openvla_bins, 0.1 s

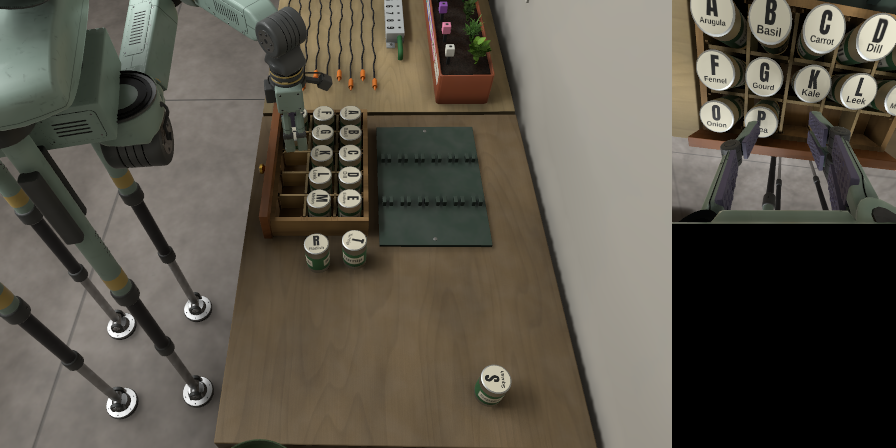R -88 -197 1143, 4 58 82, 11 81 -58, 62. Base. Camera 930, -3 -58 -82

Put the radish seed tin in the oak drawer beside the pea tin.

130 136 122 129 150 159 140 128 128 128
